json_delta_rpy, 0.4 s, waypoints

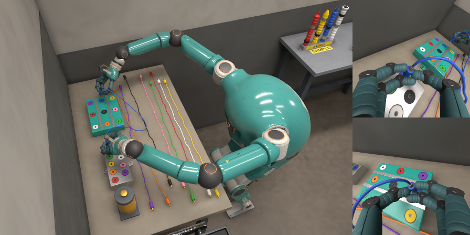R 716 -396 100, 66 38 -65, 37 -92 -15, 0, tips 0 -10 131, 12 15 132, -12 -2 126. L 742 -75 103, 41 -72 -55, -72 -63 30, 0, tips 0 8 129, 12 -14 132, -12 2 126. Base. Camera 708 741 1162, -22 -61 -76, -94 33 0

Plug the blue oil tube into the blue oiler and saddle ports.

{"right": {"position": {"x": 6.8, "y": 2.7, "z": -16.2}, "rotation": {"roll": 3.5, "pitch": -2.6, "yaw": -1.6}, "thumb": {"thumb_x": 0.0, "thumb_y": 10.0, "thumb_z": -7.0}, "index": {"index_x": 0.0, "index_y": -18.0, "index_z": -10.0}, "middle": {"middle_x": 0.0, "middle_y": -0.3, "middle_z": 0.8}}, "left": {"position": {"x": 5.9, "y": -8.5, "z": -18.1}, "rotation": {"roll": -3.2, "pitch": -1.4, "yaw": 0.8}, "thumb": {"thumb_x": 0.0, "thumb_y": -14.0, "thumb_z": -9.0}, "index": {"index_x": 0.0, "index_y": 24.5, "index_z": -16.0}, "middle": {"middle_x": 0.0, "middle_y": 3.5, "middle_z": -2.4}}, "base": {"forward": 0.1, "left": 0.4, "turn_left": 0.0}}
